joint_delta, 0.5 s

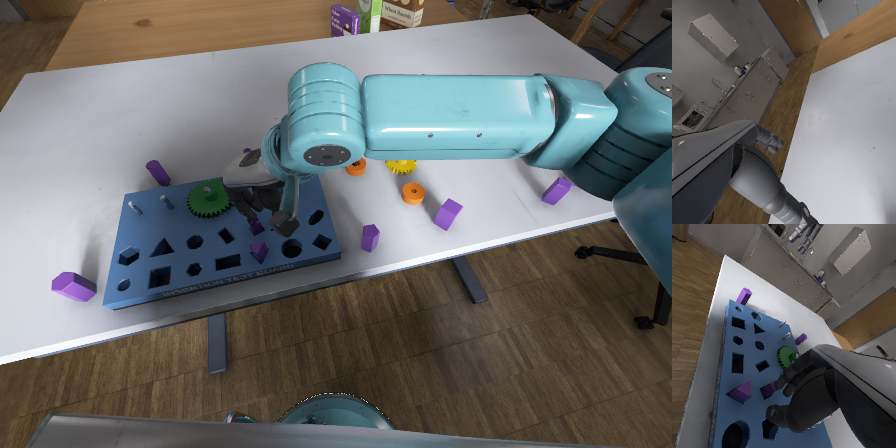R joints 98 8 -88 106 64 -62 36, 426 125 76, 1 0 -100, 41 91 1, 24, tips 15 27 124, 22 66 125, 4 67 125. L joints 120 96 -77 126 67 -114 79, 373 517 221, 0 0 -100, -44 -90 0, 96, tips 15 12 123, 21 -106 124, 4 -106 125. Torso joints 207. Camera 182 4 427, 55 3 -83, 5 -100 0

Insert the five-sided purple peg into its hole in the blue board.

R512727504710472462606507t500497500i500504500m501504500 L501500502500501498499500 T499
